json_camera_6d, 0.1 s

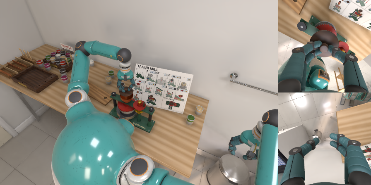R 416 251 631, -2 70 71, -78 -45 42, 27, tips 0 -23 146, 12 21 146, -12 22 147. L -78 -21 933, -2 70 71, 100 -2 5, 14, tips 0 16 145, 12 -16 147, -12 -14 146. Base. Camera 926, 3 -70 -71
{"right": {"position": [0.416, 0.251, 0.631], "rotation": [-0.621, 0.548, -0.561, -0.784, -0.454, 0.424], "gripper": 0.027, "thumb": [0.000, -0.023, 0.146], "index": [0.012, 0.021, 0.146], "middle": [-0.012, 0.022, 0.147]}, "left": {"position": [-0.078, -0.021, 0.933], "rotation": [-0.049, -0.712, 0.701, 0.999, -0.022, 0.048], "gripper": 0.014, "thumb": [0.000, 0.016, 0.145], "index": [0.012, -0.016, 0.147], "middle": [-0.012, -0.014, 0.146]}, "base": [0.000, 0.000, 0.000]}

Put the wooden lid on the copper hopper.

{"right": {"position": [0.416, 0.251, 0.632], "rotation": [-0.620, 0.547, -0.561, -0.784, -0.454, 0.424], "gripper": 0.027, "thumb": [0.000, -0.023, 0.146], "index": [0.012, 0.021, 0.146], "middle": [-0.012, 0.022, 0.147]}, "left": {"position": [-0.078, -0.013, 0.927], "rotation": [-0.051, -0.705, 0.707, 0.999, -0.023, 0.049], "gripper": 0.001, "thumb": [0.000, 0.006, 0.141], "index": [0.012, -0.007, 0.144], "middle": [-0.012, -0.007, 0.144]}, "base": [0.000, 0.000, 0.000]}
